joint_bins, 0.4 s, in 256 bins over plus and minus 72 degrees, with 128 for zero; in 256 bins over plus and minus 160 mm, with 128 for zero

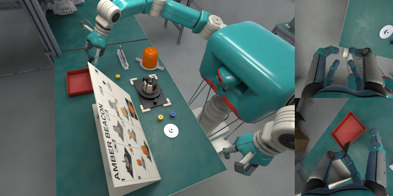R joints 101 60 -76 67 -93 72 36, 695 -331 928, 50 0 -87, -86 10 -50, 0, tips 0 -6 123, 79 0 121, 0 7 123, -81 0 120. L joints 94 80 -56 117 -68 103 27, 400 289 932, -1 1 -100, 81 -58 -1, 36, tips 0 25 123, 25 0 123, 0 -25 123, -25 0 123. Torso joints 256. Camera 733 271 1398, -30 -51 -81, -90 42 7

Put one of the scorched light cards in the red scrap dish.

120 112 125 102 120 112 119 1 128 128 128 128 128 128 128 128 128 128 128 128 128 128 128 128 128 128 128 73 128 128 128 128 128 128 128 128 128 128 128 128 128
